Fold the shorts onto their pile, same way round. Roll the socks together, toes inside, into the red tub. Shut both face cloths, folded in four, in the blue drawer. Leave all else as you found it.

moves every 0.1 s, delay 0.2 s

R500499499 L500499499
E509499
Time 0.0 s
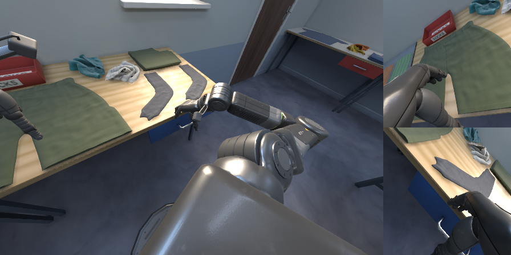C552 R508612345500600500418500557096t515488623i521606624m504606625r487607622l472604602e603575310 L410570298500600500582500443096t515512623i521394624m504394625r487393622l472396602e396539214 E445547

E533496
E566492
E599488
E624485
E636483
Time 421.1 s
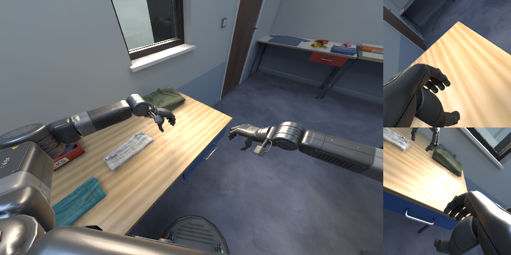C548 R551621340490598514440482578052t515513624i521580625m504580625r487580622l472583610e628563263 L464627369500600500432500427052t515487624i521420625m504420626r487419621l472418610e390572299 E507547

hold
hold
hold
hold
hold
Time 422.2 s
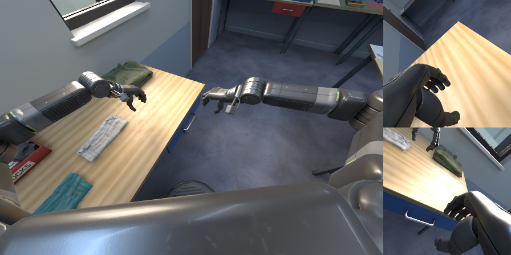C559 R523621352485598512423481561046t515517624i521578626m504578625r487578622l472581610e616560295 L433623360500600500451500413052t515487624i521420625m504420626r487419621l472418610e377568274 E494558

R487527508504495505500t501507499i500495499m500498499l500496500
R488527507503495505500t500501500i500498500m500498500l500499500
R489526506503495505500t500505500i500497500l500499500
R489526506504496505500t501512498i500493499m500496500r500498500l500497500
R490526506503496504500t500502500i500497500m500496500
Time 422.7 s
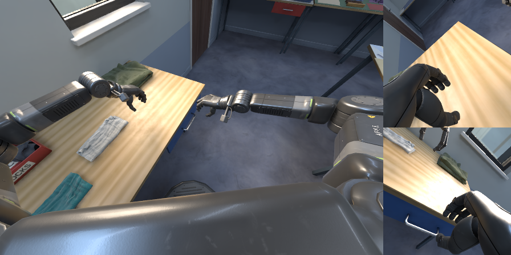C559 R515635357475596516420470552036t515522624i521572625m504574625r488573622l472576610e610568299 L433623360500600500451500413052t515487624i521420625m504420626r487419621l472418610e377568274 E494558

R490527505502497503500t500507499i500496500m500497500r500498500
R490524506502498503500t499495502i500502501
R490526504501498503500t499496501
R492525505501498502500
R492525504501498502500t500498500
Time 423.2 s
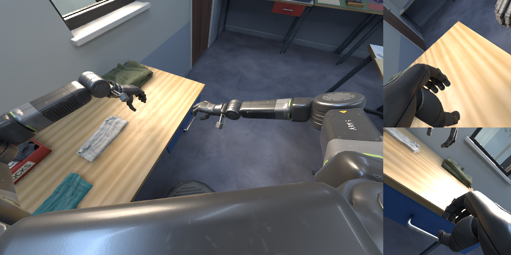C559 R510649360468593518419463546027t515527624i521569625m504570625r488571622l472573610e601571306 L433623360500600500451500413052t515487624i521420625m504420626r487419621l472418610e377568274 E494558

R492525504501497502500
R492525504502497502500
R493525504502498502500
R494524502501498502500
R497514501
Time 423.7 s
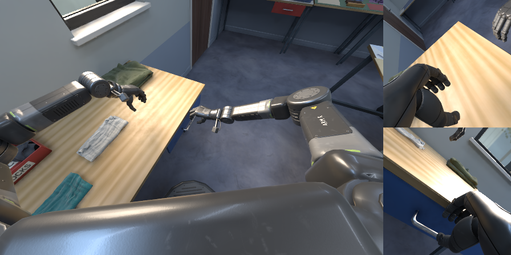C559 R505662363463591518419459541031t515524624i521570626m504570625r488571622l472573610e589573313 L433623359500600500451500413052t515487624i521420625m504420626r487419621l472418610e377568274 E494558

R499504500
hold
hold
R498503501
R495507502
R493509503
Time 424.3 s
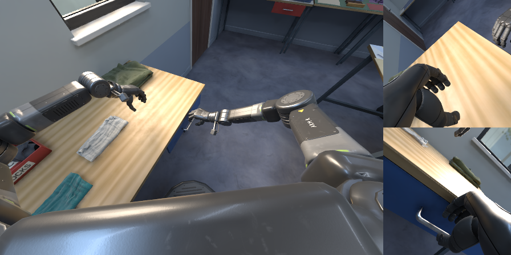C559 R504668363462591518419458540031t515524624i521570626m504570625r488571622l472573610e583578313 L433623359500600500451501413052t515487624i521420625m504420626r487419621l472418610e377568274 E494558

R492508503
R493508503
R494509502
R496509501
R496509500
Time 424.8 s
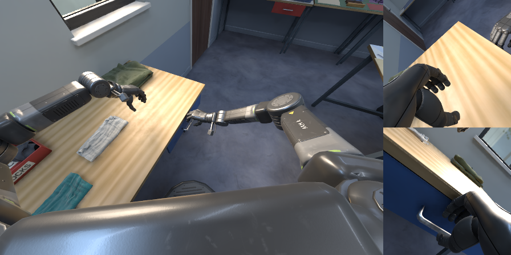C559 R500673365462591518419458540030t515524624i521570626m504569625r488571622l472573610e576582314 L433623359500600500451500413052t515487624i521420625m504420626r487419621l472418610e377568274 E494558

R496510500m500503501
R497510500
R498508500
R500508499
R500508499
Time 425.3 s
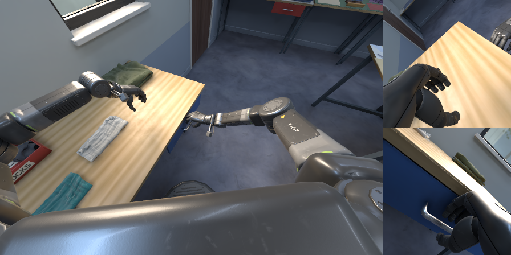C559 R499677365461590518419457540031t515524624i521570626m504570625r488571622l472573610e572586313 L433623360500600500451500413052t515487624i521420625m504420626r487419621l472418610e377568274 E494558

R500509499t500503500i500498500m500498500r500497500l501497500
Rt501505499i500497499
R499502500t501512498i500493499m500496499r500495500l500495500
Rt502521494i500488497m500494498
R499499500t502521493i499489497m500494498r500495500l500495500
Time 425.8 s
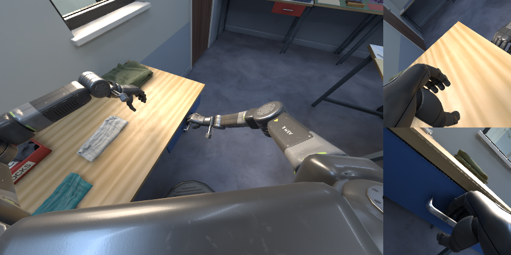C559 R499682365462591518419458540027t515526624i521568625m504569626r488568622l473571610e569589312 L433623359500600500451500413052t515487624i521420625m504420626r487419621l472418610e377568274 E494558

Rt502523491i499487496m500492498r500497500
Rt501513494r500495500l500495500
R499498500t502514493i500490496m500495498l500496500
Ri500490496m500497499
R499497501t502515492i500488496m500496499r500496500l501497499
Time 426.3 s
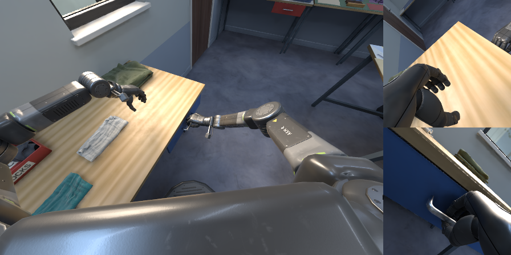C559 R498682366462591518418458540000t516548618i520557623m504558623r488562622l472564610e568589312 L433623359500600500451500413052t515487624i521420625m504420626r487419621l472418610e377568274 E494558

R498497501t502516492i499488496l501497499
Ri499487496m500497500r500496500
R498496500t503518491i499487495m500497500r500497500
Ri499486495m500497500r500497500
Rt503519490i499486494m500497499
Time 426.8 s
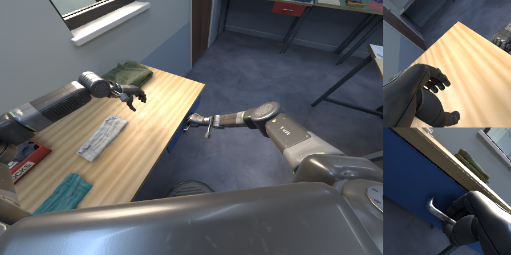C559 R498682366462591518418458540000t516547619i521555623m504554622r488557622l473562609e568590312 L433623359500600500451500413052t515487624i521420625m504420626r487419621l472418610e377568274 E494558

Rt503520490m500497499r500498500
Ri500485494
Rm501497499
Rt504521489r500499500
Ri498485493m500496499r500498500
Rt503522489
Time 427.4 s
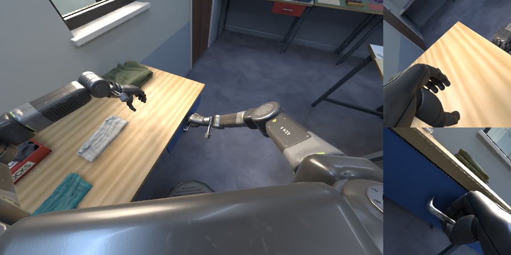C559 R498682366462591518418458540000t516547620i522554624m504552622r488553622l473562609e568589312 L433623359500600500451500413052t515487624i521420625m504420626r487419621l472418610e377568274 E494558

R500496500
R502497499i498484493
R503497498t504522488r500499500
R505497497t504522488m501496499r501495497
R507497496i495484493m501496498r501494497
R509497495t503522488
